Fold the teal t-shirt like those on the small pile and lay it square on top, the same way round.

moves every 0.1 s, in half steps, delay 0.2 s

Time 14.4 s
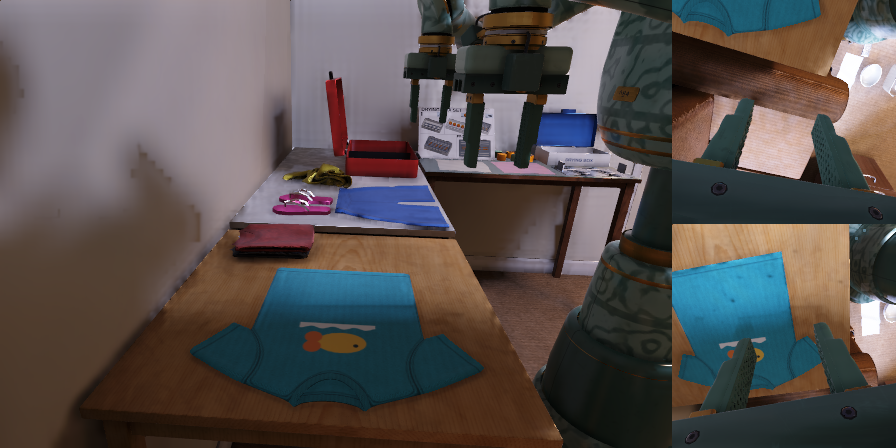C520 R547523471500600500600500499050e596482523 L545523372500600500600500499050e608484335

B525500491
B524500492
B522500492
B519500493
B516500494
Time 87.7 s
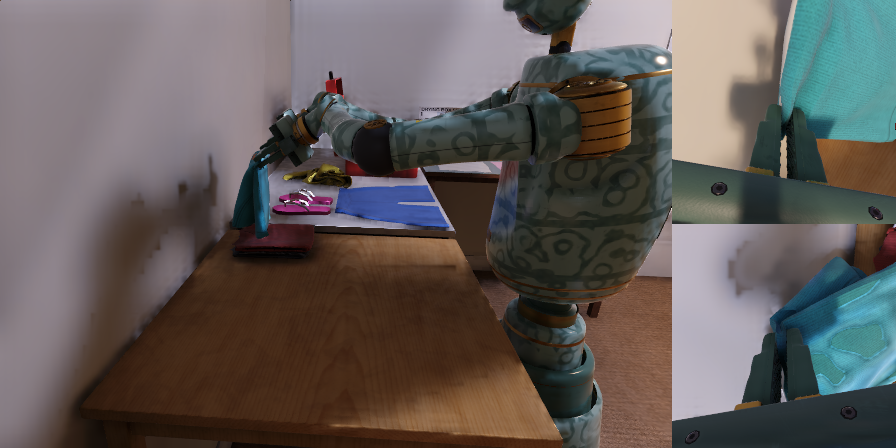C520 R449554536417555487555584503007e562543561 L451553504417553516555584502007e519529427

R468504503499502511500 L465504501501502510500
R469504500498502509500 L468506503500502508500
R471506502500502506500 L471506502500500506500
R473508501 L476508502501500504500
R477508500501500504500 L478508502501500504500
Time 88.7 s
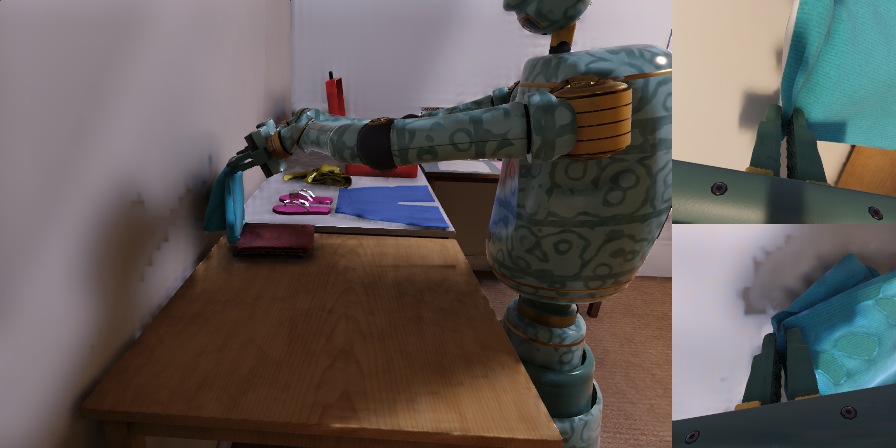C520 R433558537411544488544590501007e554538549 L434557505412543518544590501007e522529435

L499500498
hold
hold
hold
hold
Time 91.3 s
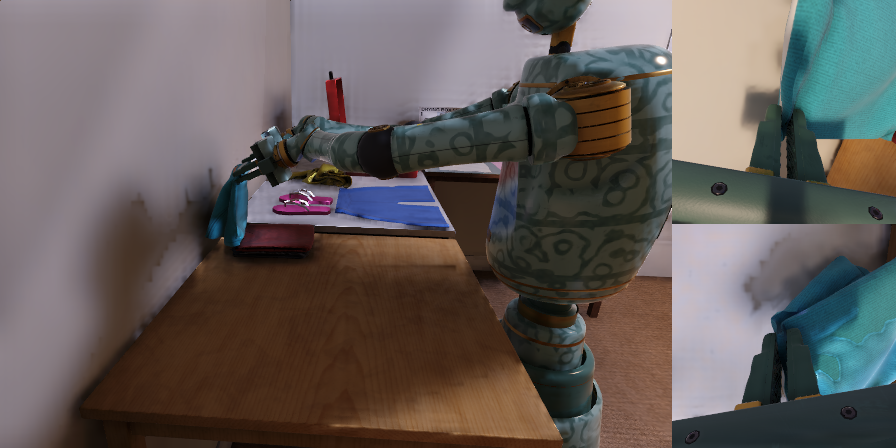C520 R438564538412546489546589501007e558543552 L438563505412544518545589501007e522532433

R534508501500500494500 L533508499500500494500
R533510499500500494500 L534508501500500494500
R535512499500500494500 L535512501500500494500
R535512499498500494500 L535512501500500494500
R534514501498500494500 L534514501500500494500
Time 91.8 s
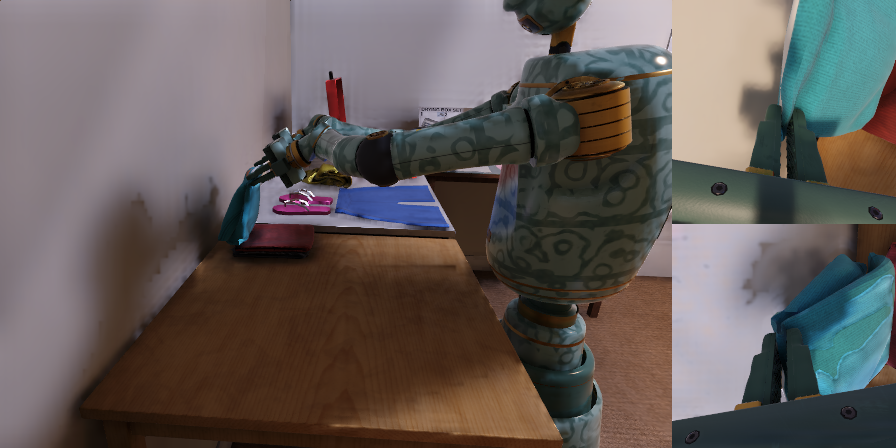C520 R446566538414551489551586502007e563548558 L447565506415550518551586502007e521534429

R534516501500500494500 L534514501500500494500
R533516499500500492500 L533518499500500492500
R533518499500498492500 L533518499500500492500
R533520499500498492500 L531520500500500492500e501506496
R531522500500500492500 L531522500500500494500
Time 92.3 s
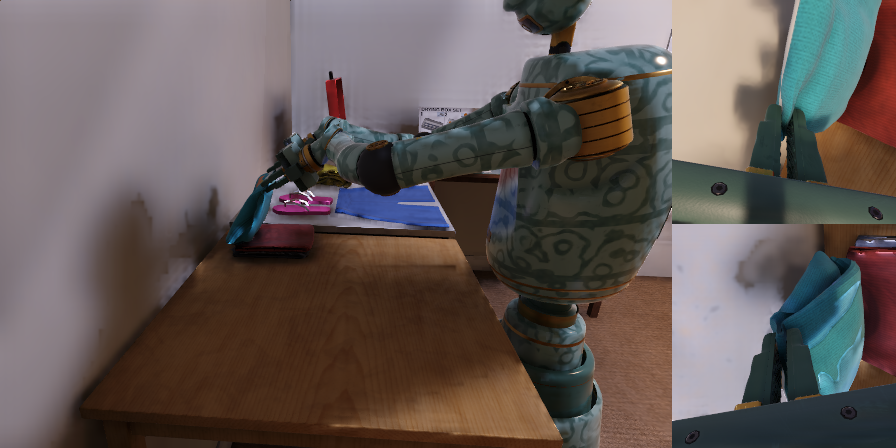C520 R455570538418556489556583501007e569552563 L456570506419555518556583502007e521538427

R529522500500500494500 L529522500500500494500
R529524498500500494500 L529524500500500492500
R527524499500500492500 L527522501500500492500
R525524500500500492500 L527524501500500492500
R523524500500500494500 L525524500500500494500
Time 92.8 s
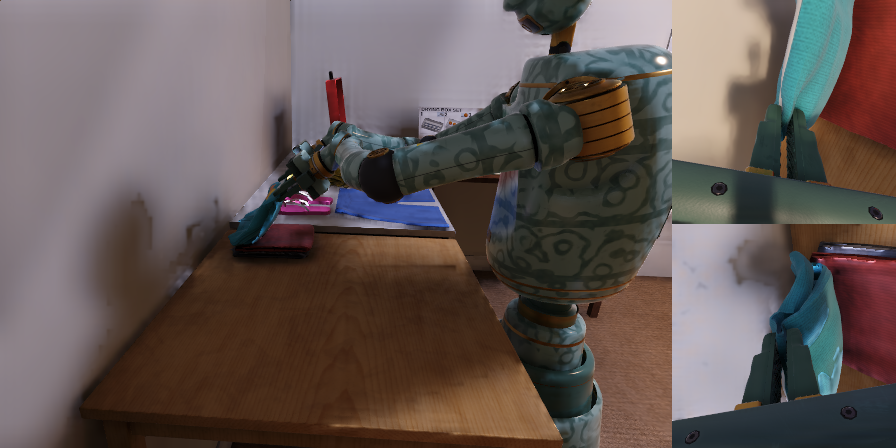C520 R464577538422562489562578502007e574556566 L464577506423561519562578502007e522541425

R523524500500500494500 L523522500500500494500
R521522501500500494500 L520522499
R519522501500500494500 L518520499499500496500
R516520500 L516520500499500496500
R516518498499500496500 L517520502500500494500
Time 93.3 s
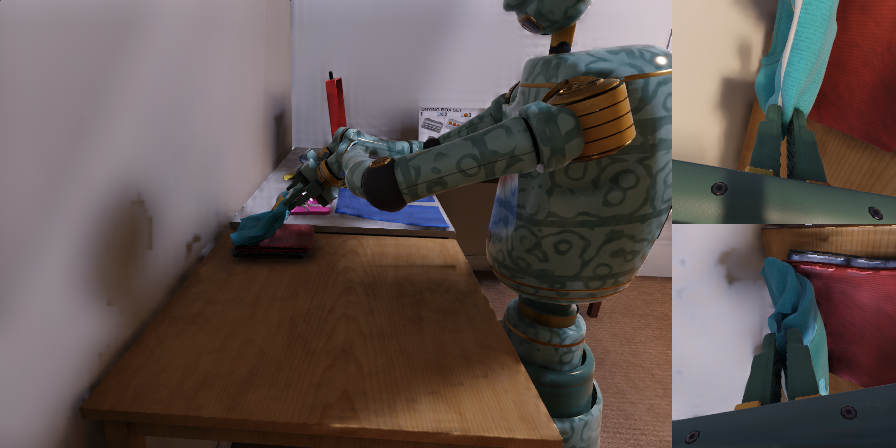C520 R469583538426566489566575502007e577558568 L470582506426564519566575502007e523544425

R515518500499500496500 L516518500
R513516501501500496500 L515516500501500498500
R513516501501500496500 L510516499499500498500
R510512499 L508514500499500496500
R506508500 L506506500
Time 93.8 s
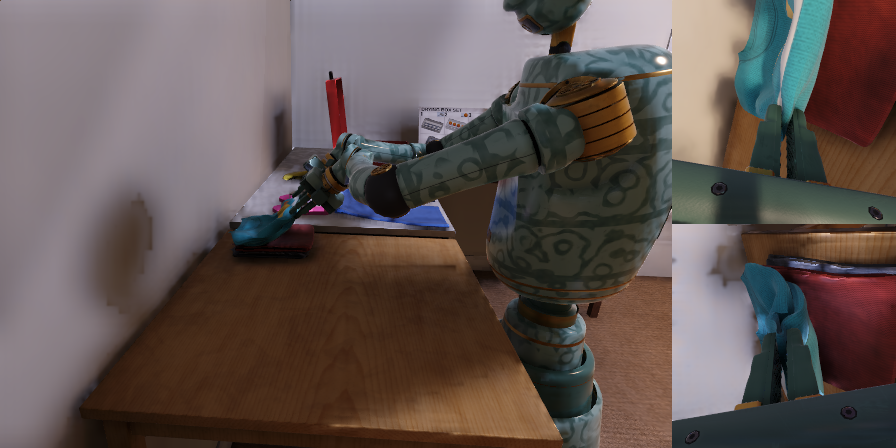C520 R473589538428569489569572502007e580560569 L474588506428567519569573502007e525548425

R504502499
L502498499
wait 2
R503500497500498500500 L505502496500498500500
R505504495500496500500 L511504495500496500500
R509506494500494500500 L515506494500494500500
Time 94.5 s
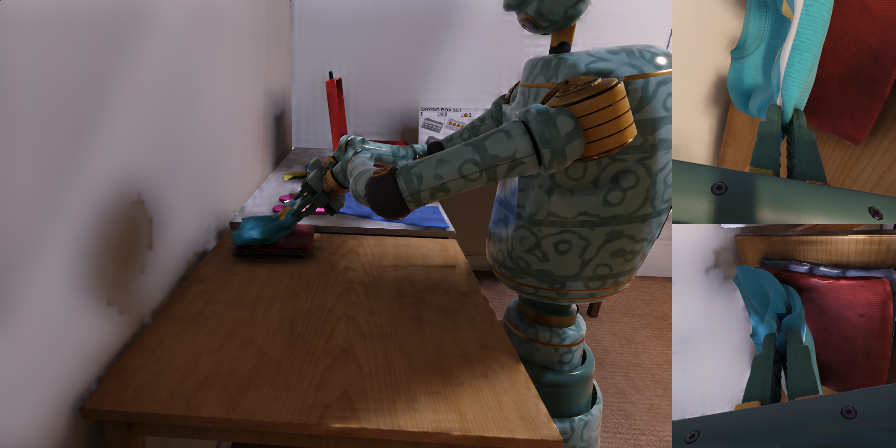C520 R474590538428569489569572502007e580560569 L474589506429568518570572502007e525548425

R509508494500492500500 L515506496501494502500
R509508495500494500500 L517508495500494500500e502506501
R510510497500494500500 L517510495500494500500e503504503
R512512497 L514512496
R512512499500496500500 L514514498500496500500
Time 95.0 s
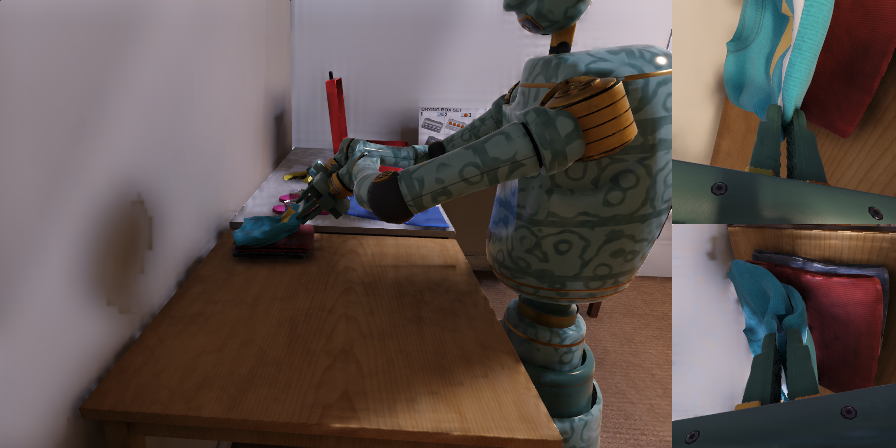C520 R475592537429569486569572506007e582561570 L478591505428568515569572505007e526550425

R510516499 L514516498
R508516500 L513516501501498502500
R510518499499498502500 L513518501
R510516499 L511516501499498502500
R509518502501502502500 L509516502499500502500
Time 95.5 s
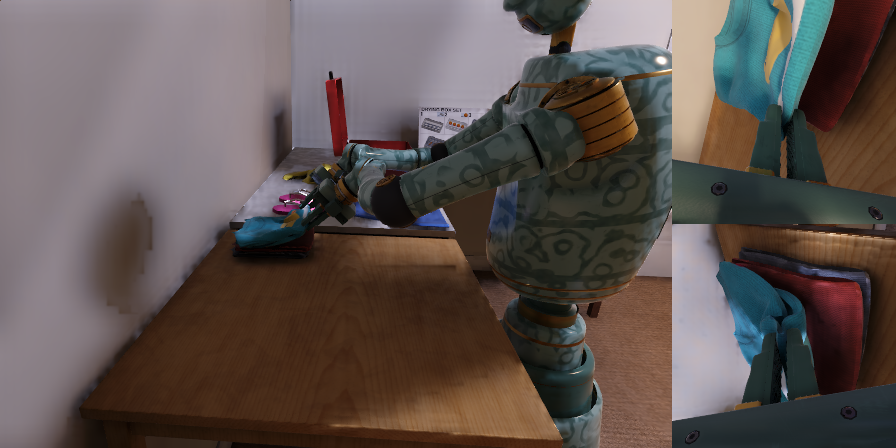C520 R478596537429569483569572508007e584562570 L481595505427567513569572508007e528553426

R509516504501504502500 L505516503501504502500
R509516504501506502500 L502518501501506502500
R509516504499508502500 L502516501501508502500
R507514502499506502500 L501514504501506502500
R506514500500506500500 L499514502500506500500
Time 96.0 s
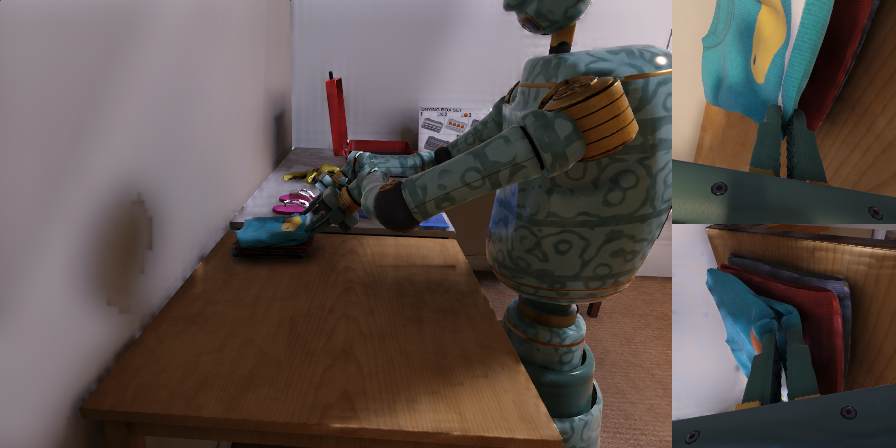C520 R480601537428567485567574506007e588565570 L483600505426566514567574506007e529555426

R502512501 L499512502500506500500
R502512501500504500500 L498510501
L500506500500502500500
hold
L499500498
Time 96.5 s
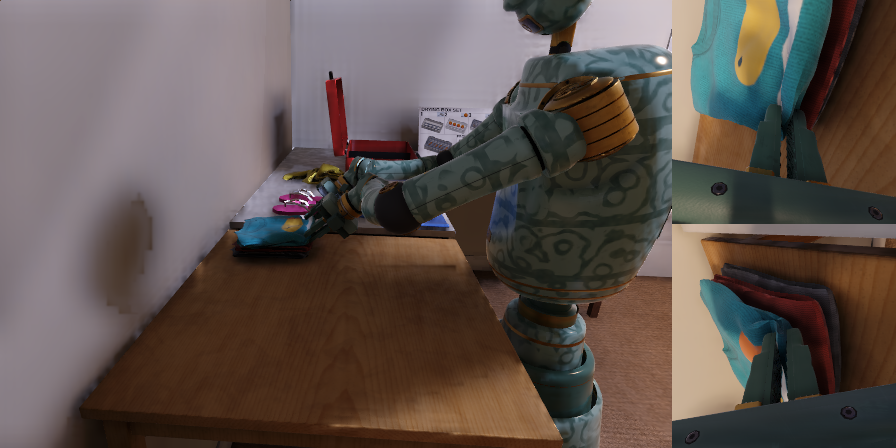C520 R481604538426567488567574503007e590567569 L482604506426565518567574503007e530555425

hold
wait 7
R502500499500500500515 L500500500500500500515
hold
hold
hold
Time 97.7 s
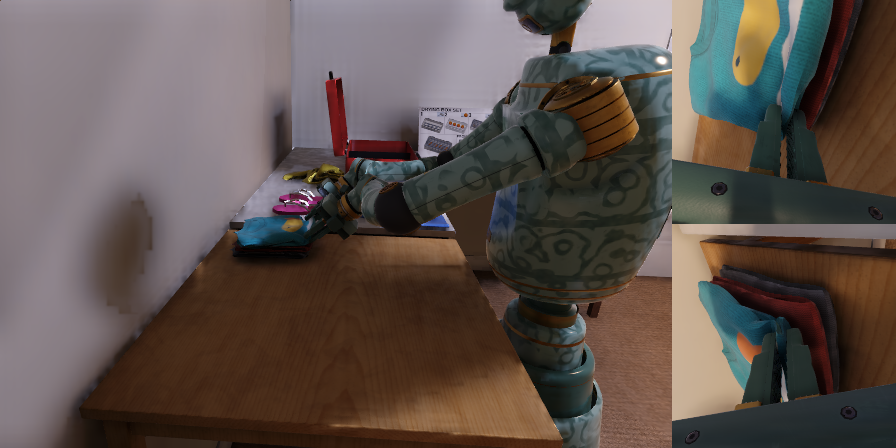C520 R481605538426566488567575502009e590567569 L482604506427565518567574502014e530555425

R502502499500500500508 L502498499500500500508
R508500500 L508498500
R516502500501500498509 L515498500500500500507
R521494501 L521494501
R525492501500500500509 L527492501500500500509
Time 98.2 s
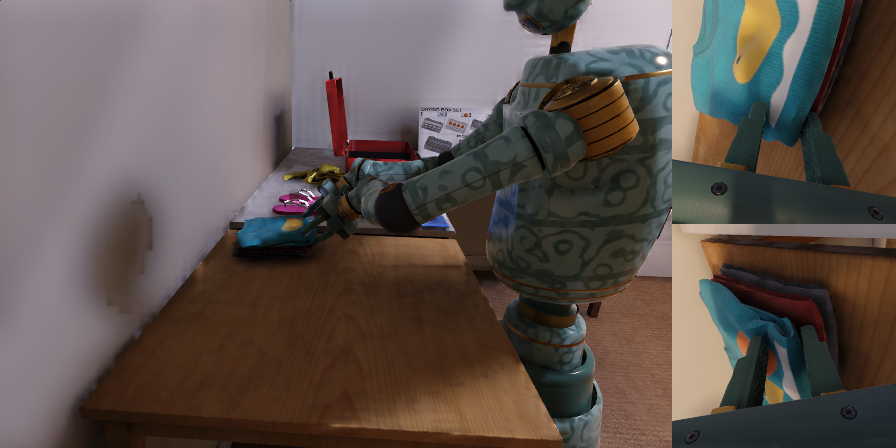C520 R482605538426566488567575502029e591567569 L483604506427565518567574502030e530556425

R532492502 L534492501
R535488501500500500509 L537490500500500500509e504506499
R542480501 L539480500
R542470501500500500511 L540470502500500500511
R540458502 L538456502
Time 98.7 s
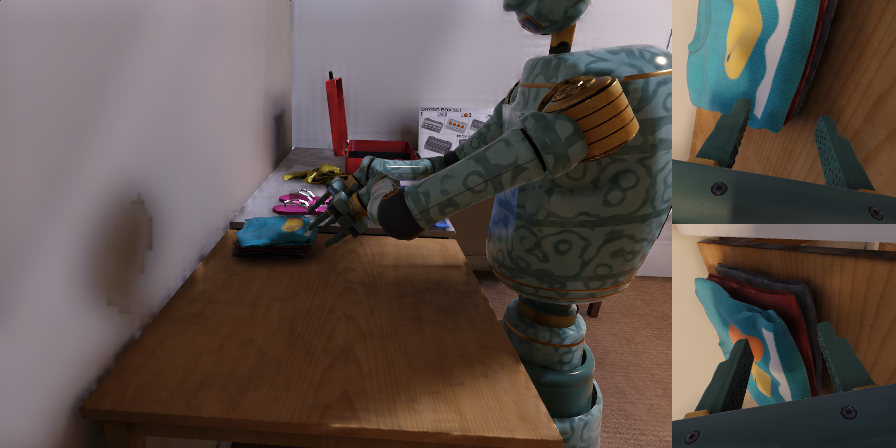C520 R489603538426567489567574503055e596568573 L490602506427566518567574502055e531558424

R532450502500500500503e517490518 L533450499500498500504
R518456504499502496500 L517456493497498497500
R505466505500502494506 L503466487496500495505
R498464509502504491500 L495466481495500491500
R499462511503504489506 L496462476495498489506e487486491
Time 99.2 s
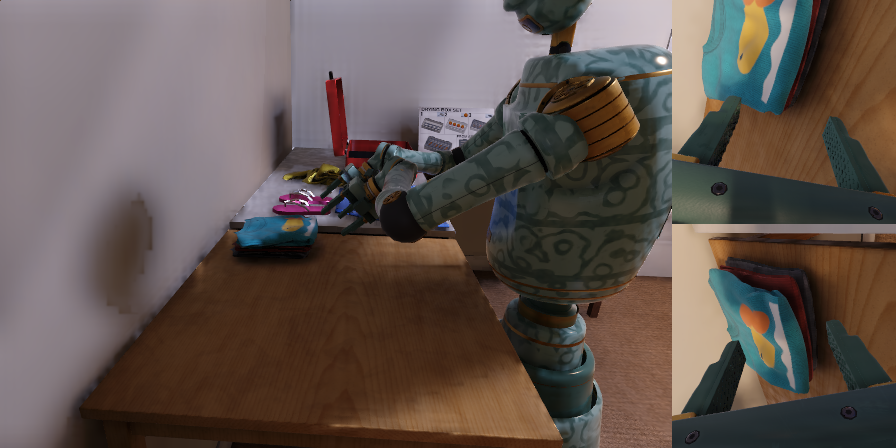C520 R498593539427567489567574502069e602565578 L499592506427566517568574502070e532559425

R499456513503506487500 L498456476495498489500
R499452513503506487507 L497452474492498488507
R497448513503506487500 L494450471492498486500
R497448513504506484507 L494448471492498486507
R500448515504506484500 L496448470492498486500
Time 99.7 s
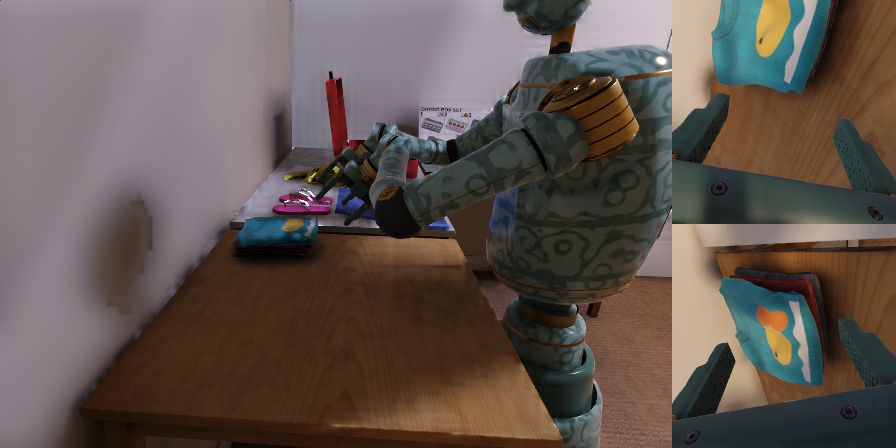C520 R498582542434574493575567500088e595559580 L498581500434574514575567499088e529556422

R500448515502506485506 L496448470492498486506
R500448515502506485500 L496448470494498487500e478462494
R499450513503506487505 L497450472494498487505e469442486
R499454511503506489500 L495454474492498488500e466430482
R501460510503504489504 L496460476493498489504e468426482
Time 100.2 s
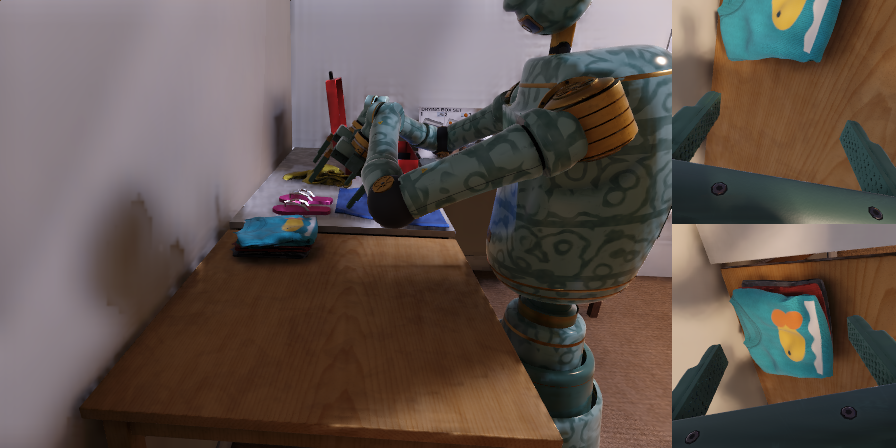C520 R497568546444583499583556498101e585549581 L497568492444583508583556497101e525550421

R501466510501504489500 L499466480495500491500e474430480
R500472506502504491500 L500472484495500491500e481442484
R501484504 Le490466492
L501494498
hold
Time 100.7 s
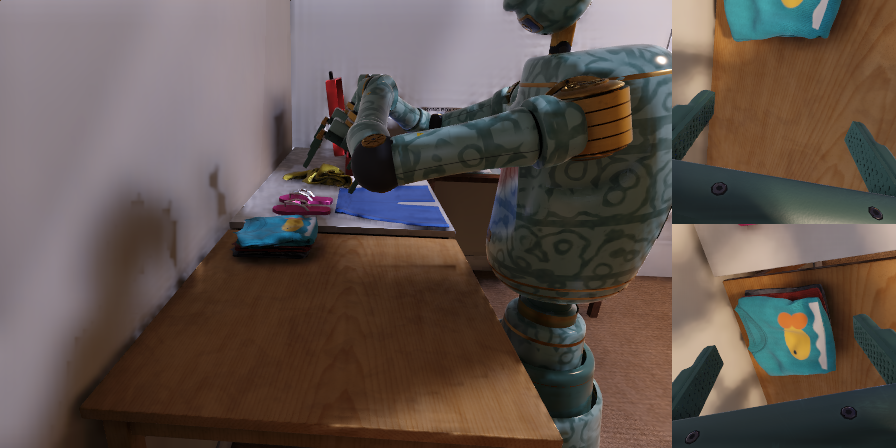C520 R497558548453588503588547495110e579540581 L496558486452588503588548495110e518532416

hold
L489510497505502503488
L476522494507504504474
L469530492512504505500
L465532493512506507483
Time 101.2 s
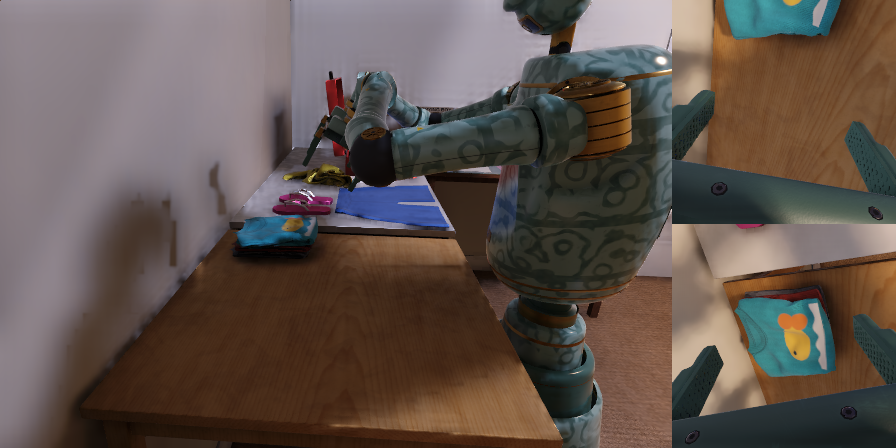C520 R497558548453588503588547495110e578540581 L495558486452588504588548494102e517532415

L461536492513508511500
L456540491513508511484
L452546492515510510500
L448548493516510512485
L446550492516510512500
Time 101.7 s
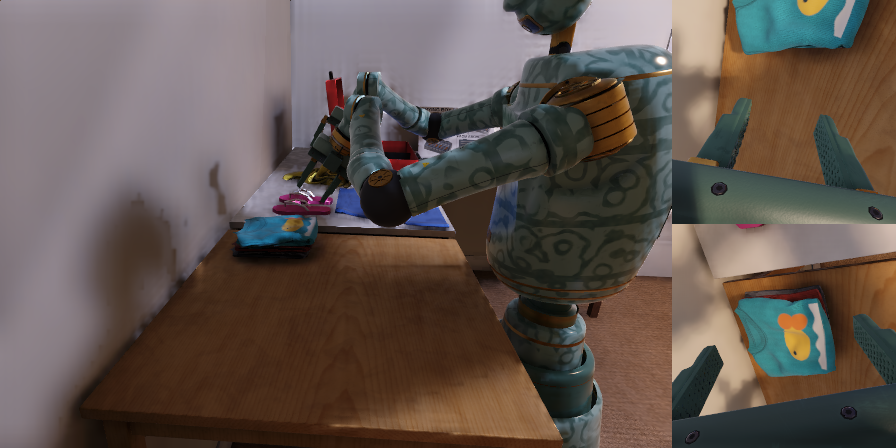C520 R497558548453588503588547495110e578540581 L485567484447584516584554495051e522547408

L445550494516510512488
L443552495518512512500
L443552497516512512490
L443552497516512512500
L444554499514512513495
